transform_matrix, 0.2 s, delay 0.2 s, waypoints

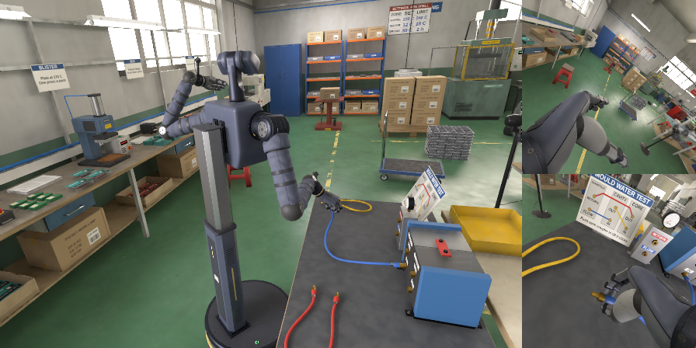R 426 -232 83, 22 12 -97, 61 -79 4, 13, tips 14 34 124, 24 60 125, 6 62 125, -10 42 56, -22 42 51. L 227 433 712, 87 -40 -31, -40 -91 4, 96, tips 15 12 123, 21 -106 124, 4 -106 125, -13 -107 122, -28 -104 102. Base. Camera -612 -1141 867, 51 77 -38, 82 -57 -6
right matrix: 0.762 0.609 0.222 0.426 0.599 -0.792 0.116 -0.232 0.247 0.044 -0.968 0.083; gripper: 0.013; thumb: 0.014 0.034 0.124; index: 0.024 0.060 0.125; middle: 0.006 0.062 0.125; ring: -0.010 0.042 0.056; little: -0.022 0.042 0.051
left matrix: 0.298 -0.403 0.865 0.227 -0.088 -0.914 -0.396 0.433 0.951 0.042 -0.308 0.712; gripper: 0.096; thumb: 0.015 0.012 0.123; index: 0.021 -0.106 0.124; middle: 0.004 -0.106 0.125; ring: -0.013 -0.107 0.122; little: -0.028 -0.104 0.102
base: 0.000 0.000 0.000

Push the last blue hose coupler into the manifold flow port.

right matrix: 0.893 0.349 0.285 0.433 0.354 -0.935 0.037 -0.274 0.280 0.068 -0.958 0.103; gripper: 0.000; thumb: 0.018 0.055 0.115; index: 0.021 0.047 0.120; middle: 0.006 0.053 0.121; ring: -0.011 0.043 0.056; little: -0.021 0.042 0.051
left matrix: 0.298 -0.403 0.865 0.227 -0.088 -0.914 -0.396 0.432 0.951 0.042 -0.308 0.711
